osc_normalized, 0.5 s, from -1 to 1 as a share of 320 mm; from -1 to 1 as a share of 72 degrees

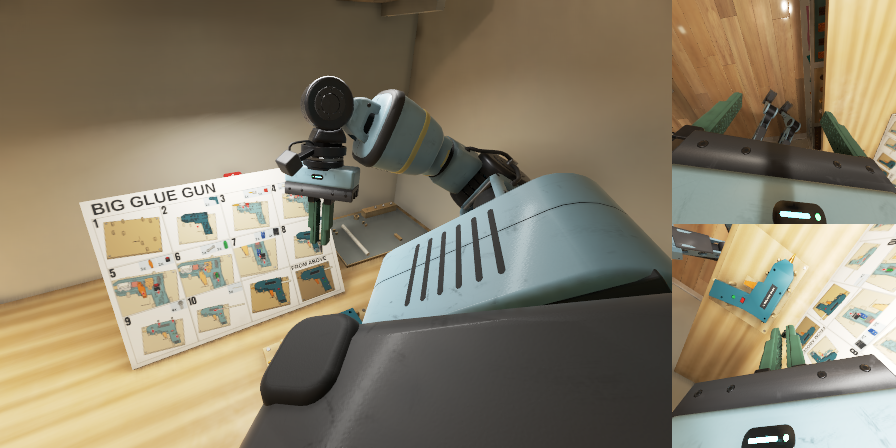R 320 -440 207, -2 23 -97, 100 4 -1, 8. L 456 252 280, 0 0 -100, 41 -91 0, 110. Base. Head -70 34. Camera 163 -84 490, 28 -78 -55, -94 -34 0

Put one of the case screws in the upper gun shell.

[-0.036, 0.284, -0.238, -0.002, -0.002, 0.449, 0.89, 0.000, 0.000, 0.000, 0.000, 0.000, 0.000, -1.00, 0.000, 0.000, 0.000, 0.000, 0.000]
